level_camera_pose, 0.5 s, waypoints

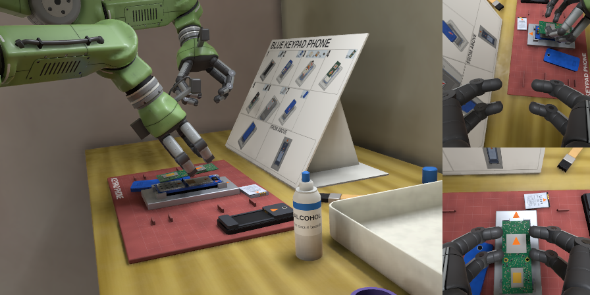R -58 215 809, 48 87 15, 30 0 -95, 33, tips 18 -25 131, 18 25 131, -18 26 131, -18 -26 131. L -37 127 1031, 19 85 -49, -93 0 -36, 38, tips 18 27 130, 18 -27 131, -18 -27 130, -18 27 130. Camera 275, -2 22 97, 100 8 0
R486554452548587515530500405033t500500500i500500500m500500500r500500500 L491532508519585451407500464038t500500500i500500500m500500500r500500500

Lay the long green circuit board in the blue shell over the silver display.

R486557452542590514530500405033m500491496r500510496 Li500499500
